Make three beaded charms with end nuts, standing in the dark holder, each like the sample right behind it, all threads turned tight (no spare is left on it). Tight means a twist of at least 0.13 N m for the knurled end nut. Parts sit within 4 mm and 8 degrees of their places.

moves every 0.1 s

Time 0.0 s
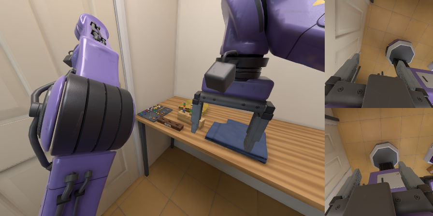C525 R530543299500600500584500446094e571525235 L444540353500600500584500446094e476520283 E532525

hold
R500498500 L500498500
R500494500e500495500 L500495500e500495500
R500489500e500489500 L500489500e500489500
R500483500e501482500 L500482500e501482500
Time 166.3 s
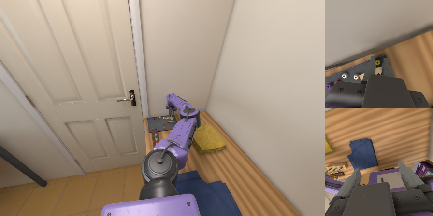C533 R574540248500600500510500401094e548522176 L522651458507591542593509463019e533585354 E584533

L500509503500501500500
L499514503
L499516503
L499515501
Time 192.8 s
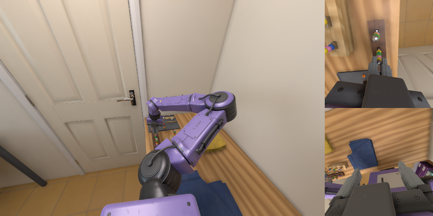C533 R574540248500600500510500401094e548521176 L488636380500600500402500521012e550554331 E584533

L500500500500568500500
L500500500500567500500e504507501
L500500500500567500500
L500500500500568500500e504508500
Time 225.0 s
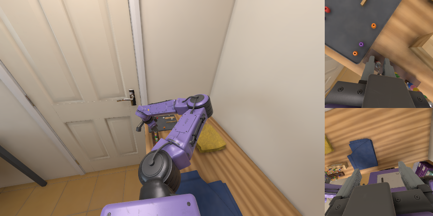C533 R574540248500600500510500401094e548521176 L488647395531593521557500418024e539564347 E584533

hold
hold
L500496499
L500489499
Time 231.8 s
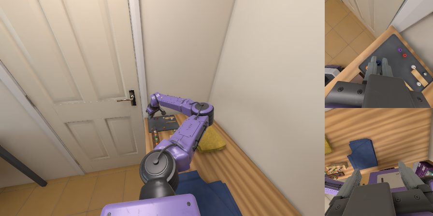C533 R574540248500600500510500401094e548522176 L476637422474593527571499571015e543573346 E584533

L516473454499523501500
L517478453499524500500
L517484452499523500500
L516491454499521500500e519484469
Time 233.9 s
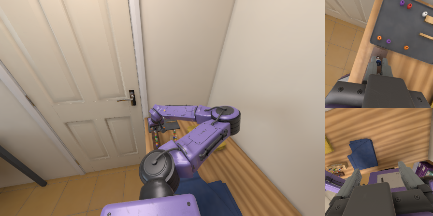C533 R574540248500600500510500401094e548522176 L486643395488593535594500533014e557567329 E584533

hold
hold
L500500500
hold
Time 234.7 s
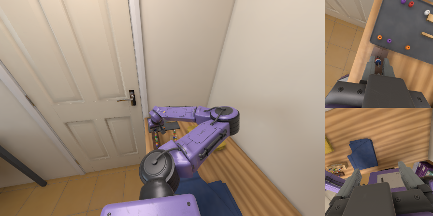C533 R574540248500600500510500401094e548522176 L486644395488593535594500533021e557568329 E584533

L500499500
L500494500
L500485500
L500470500e502490493
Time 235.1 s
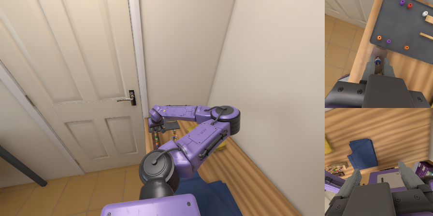C533 R574540248500600500510500401094e548522176 L486641395488593535594500533021e557567328 E584533

L502457502e502486490
L512459517499501500500e500488494
L523472534498503499500e496494503
L530486550497504499500e491498513
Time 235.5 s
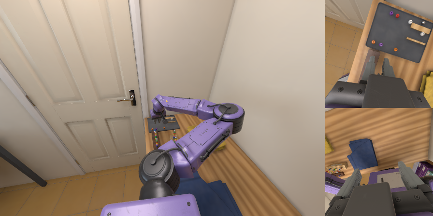C533 R574540248500600500510500401094e548522177 L491629403489593534595500531021e557563327 E584533

L533496558496504499500e486503522
L533502560496504499500e483505526
L533507559496504498500e480509529
L533515555496505498500e478514530
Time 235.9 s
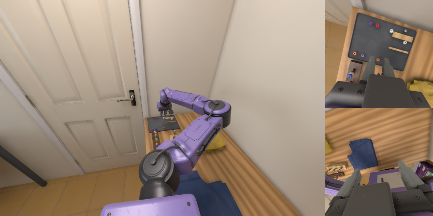C533 R574540248500600500510500401094e548522176 L502630423492595529596500527021e552565335 E584533

L534525551496505498500
L534538544497505499500
L533546537497505499500
L531544531497504498500
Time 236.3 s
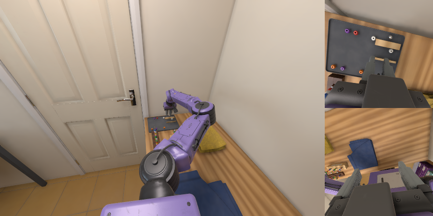C533 R574540248500600500510500401094e548522176 L514642438494597524598501521021e544572345 E584533

L527537529498504498500
L521525524499503499500
L514515518499502499500
L508507510
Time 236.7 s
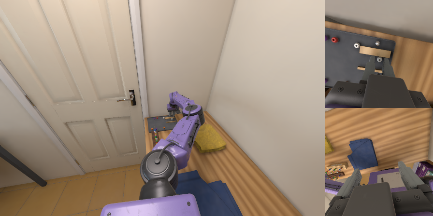C533 R574540248500600500510500401094e548522176 L520651446495598522598501518021e536579352 E584533

hold
hold
hold
hold
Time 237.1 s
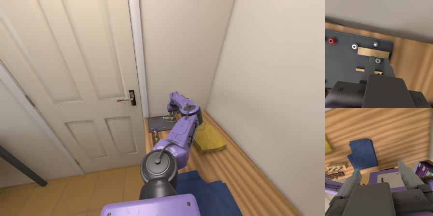C533 R574540248500600500510500401094e548522176 L521651447496598522598500518021e534580353 E584533

L500503498
L501507495e507505496
L501514493
L501518493
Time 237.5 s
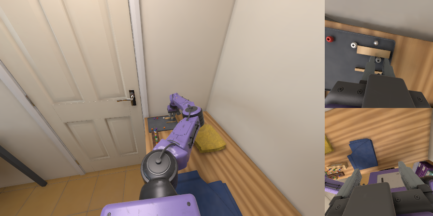C533 R574540248500600500510500401094e548522176 L521655445496597522598500518021e536582352 E584533

L501517495
L501513498
hold
hold
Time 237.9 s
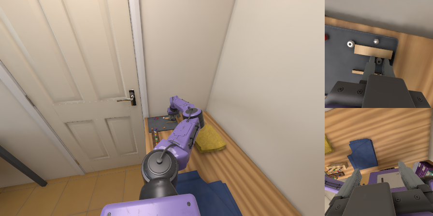C533 R574540248500600500510500401094e548522176 L521659444496598522598500518021e536584352 E584533

hold
L500500500500500500490
hold
L500500500
hold
L500500500500500500496
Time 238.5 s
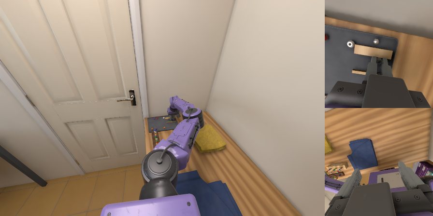C533 R574540248500600500510500401094e548522176 L521659444496598522598500518014e536584352 E584533

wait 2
L500493500
L499484498
L494472491500502500500
L487464480500504500500e519475486
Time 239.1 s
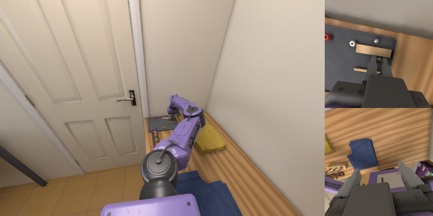C533 R574540248500600500510500401094e548522176 L521655443496597522599500517014e538581351 E584533

L477462467500506500500
L470466456500508500500
L465470450500510500500
L463472448499510501500e517472477
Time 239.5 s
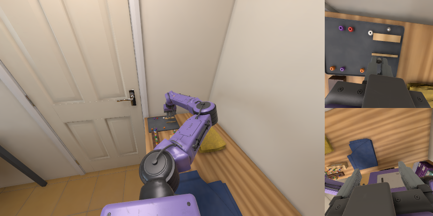C533 R574540248500600500510500401094e548522176 L512642431499597523600499508014e546570343 E584533

L463472448499511501500e513476479
L463473447499510501500e510478481
L463476446499511500500e507480484
L462480446499510500500
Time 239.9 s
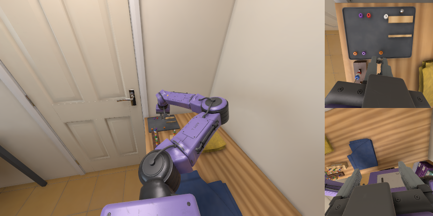C533 R574540248500600500510500401094e548522176 L499633412501597523600500495014e550561336 E584533

L465488450499510500500
L469495456499508500500
L477499467499506501500
L484501478499504501500e500500500
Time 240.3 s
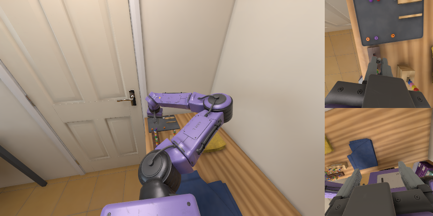C533 R574540248500600500510500401094e549522176 L488630397504597523599500485014e550557334 E584533

L492501488
hold
hold
hold
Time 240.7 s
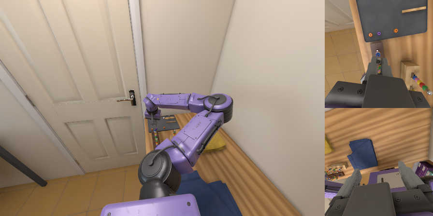C533 R574540248500600500510500401094e548522176 L486630394504598522599500483014e550557334 E584533

L499505500
L499510500
L499514500
L499515500
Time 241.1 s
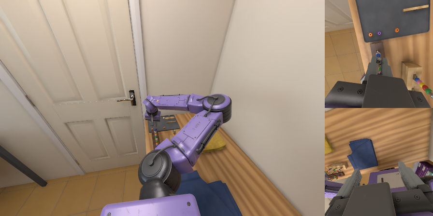C533 R574540248500600500510500401094e548522176 L486633394504598522599500483014e550558334 E584533

L499518500
L500520500e499509505
L500520500e500510505
L500517499
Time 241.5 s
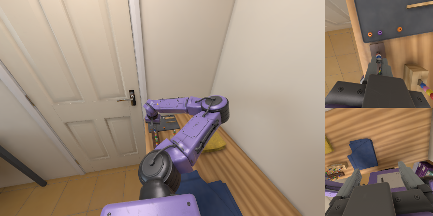C533 R574540248500600500510500401094e548522176 L486640394504598522599500483014e549560336 E584533

L500510499
hold
hold
hold
L500500500500500500510
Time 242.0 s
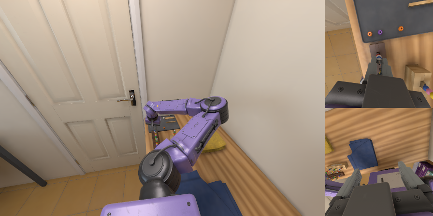C533 R574540248500600500510500401094e548522176 L486642394504598522599500483014e549561337 E584533

L500500500500500500508
hold
hold
L500496500
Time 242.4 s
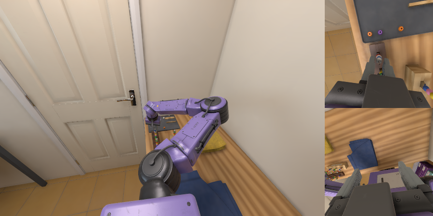C533 R574540248500600500510500401094e548522176 L485642394504598522599500484022e549561337 E584533

L500489500
L500476503501501500500
L500463509501502500500e499488495
L501462524502504499500e493490502
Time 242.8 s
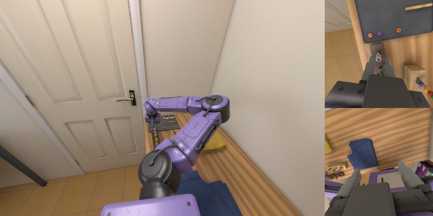C533 R574540248500600500510500401094e548522176 L485635395504597523598500483022e549559335 E584533

L502474544503508499500e484496515
L502489561503511499500e475502526
L502498570504512499500e468507532
L503506571505513499500e465511533
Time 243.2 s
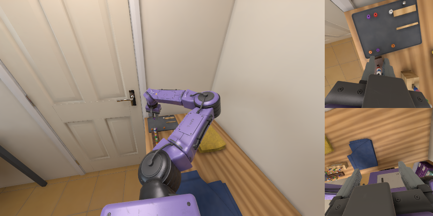C533 R574540248500600500510500401094e548522176 L486628413508597525596500472022e542558343 E584533

L503514569506513498500e462515532
L504527561506514498500e462522531
L505542550506514497500e465528527
L505549542506513498500
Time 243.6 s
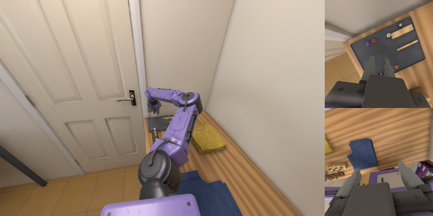C533 R574540248500600500510500401094e548522176 L488636435514595528590500456022e529565354 E584533

L505546538505511498500
L503534534504509498500
L502521526504506498500
L501511517503504499500
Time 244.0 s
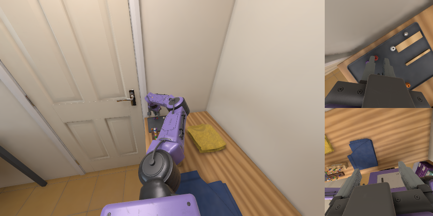C533 R574540248500600500510500401094e548522176 L489650447520593530584499446022e517574360 E584533

hold
hold
hold
hold
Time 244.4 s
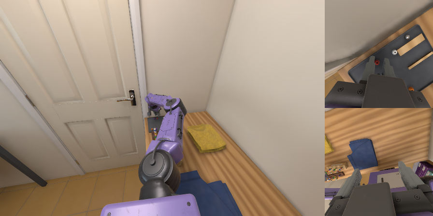C533 R574540248500600500510500401094e548522176 L489651449521593531583500444022e515576360 E584533

hold
L499507500
L499515500
L499520500
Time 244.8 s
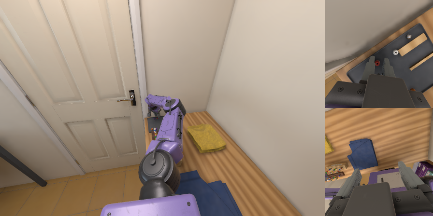C533 R574540248500600500510500401094e548522176 L489654449521593531583500444022e514577361 E584533

L499519500
L500512500
hold
L500501500
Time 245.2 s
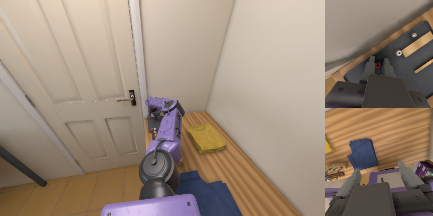C533 R574540248500600500510500401094e548522176 L489658449521593531583500444022e513579361 E584533

L500500500500500500489
hold
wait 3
L500500499500500500496
hold
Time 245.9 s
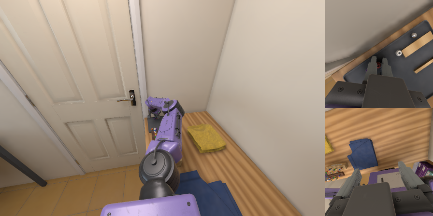C533 R574540248500600500510500401094e548522176 L489658449521593531583500444014e513579361 E584533

hold
hold
L500494500
L500486499
L500474493500498500500
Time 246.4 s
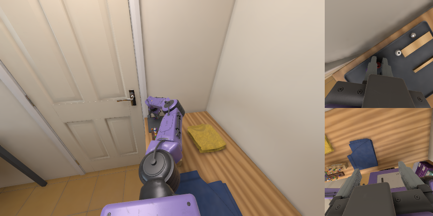C533 R574540248500600500510500401094e548522176 L489657449521593531583500444014e513578361 E584533

L499466484500497500500e525481491
L499463470500494500500e537475485
L498465457500492500500e543472479
L498468448500490500500e544469474
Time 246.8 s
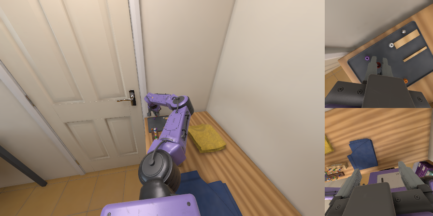C533 R574540248500600500510500401094e548522176 L489645440519593533586500450014e525570356 E584533

L497469444499489500500e540471472
L497470443499489500500e536473470
L497472443499489500500e533476469
L497476442499489500500e531480468
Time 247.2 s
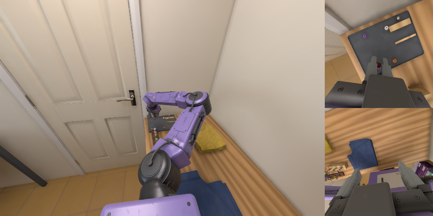C533 R574540248500600500510500401094e548522176 L488634421514592535592501462014e538560346 E584533

L497481442499489499500e527483469
L498489446499491499500e523488472
L498495453499492500500
L499500466499494500500
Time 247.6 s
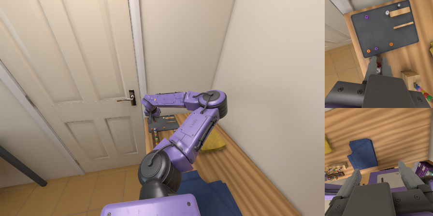C533 R574540248500600500510500401094e548522177 L487629402510592537596500473014e547555336 E584533

L499501477499496500500
L499501488
hold
hold
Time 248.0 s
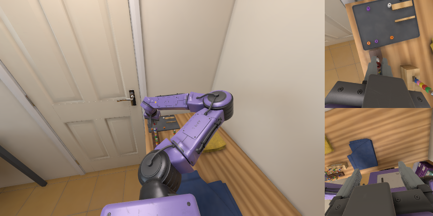C533 R574540248500600500510500401094e548522176 L486629396509593537597500476014e549554333 E584533

hold
L500504500
L500509500
L500513500
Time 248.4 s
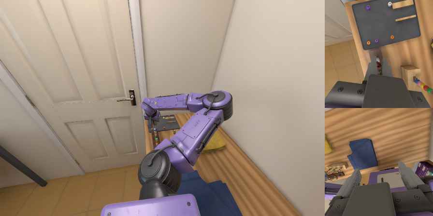C533 R574540248500600500510500401094e548522176 L486631396509593536597500476014e549554333 E584533

L500514500
L500514500
L500513500e501507504
L500513500
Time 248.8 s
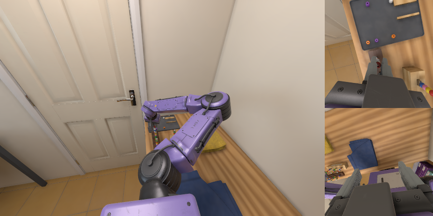C533 R574540248500600500510500401094e548522176 L486636396509593536597500476014e548556335 E584533

L500511500
hold
L500503500
L500501499
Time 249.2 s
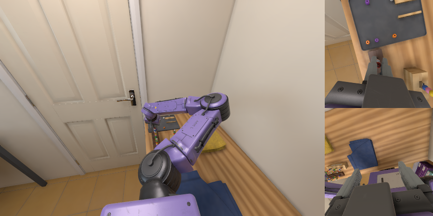C533 R574540248500600500510500401094e548522176 L486638396509593536597500476014e548557336 E584533

hold
hold
L500500500500500500510
L500500500500500500505
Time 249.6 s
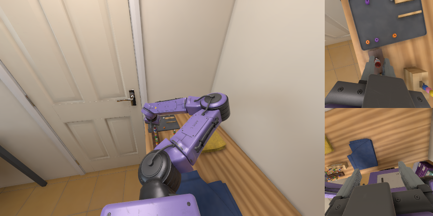C533 R574540248500600500510500401094e548522176 L486638396509593537597500476023e548557336 E584533

hold
hold
L500496500
L500490500
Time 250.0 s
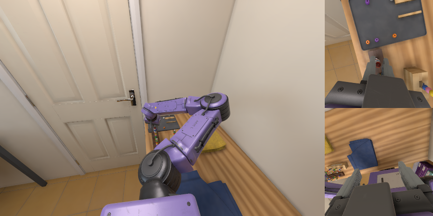C533 R574540248500600500510500401094e548522176 L486638396509593537597500476019e548557336 E584533

L502480504500499500500
L506471512500498500500
L513472527500496500500e503496494
L520482543500494500500e501504501
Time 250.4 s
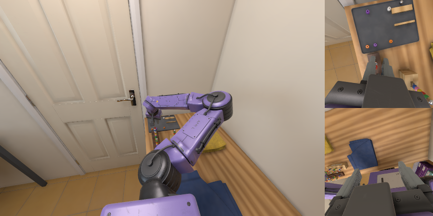C533 R574540248500600500510500401094e548522177 L489629402508593537598500479019e549555334 E584533

L524493555500492500500e498511509
L525499561500491500500e494514515
L524503562500490500500e491517519
L524507561500490500500e488519521
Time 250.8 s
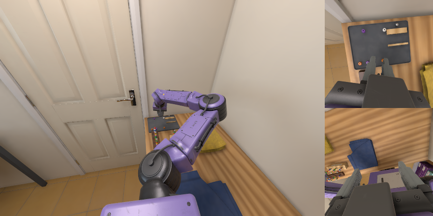C533 R574540248500600500510500401094e548522176 L498629423504593536600500490019e547559338 E584533

L525514558501490500500e486523523
L526523555501490500500e485528523
L527533550501490500500e485533522
L526542544501491500500e484536521
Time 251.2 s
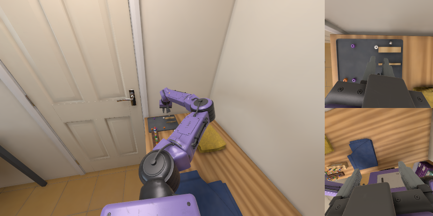C533 R574540248500600500510500401094e548521176 L507637442499593536600501502019e542568346 E584533

L525543538501491499500e483536518
L522537534501492499500
L518527529501494499500
L512517522501496500500
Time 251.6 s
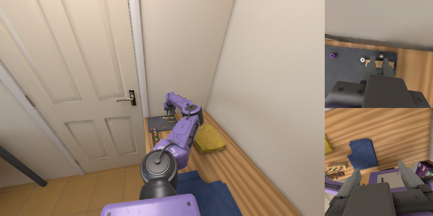C533 R574540248500600500510500401094e548522176 L514649453496593536599500511019e535580352 E584533

L507509514501497500500
hold
hold
hold
hold
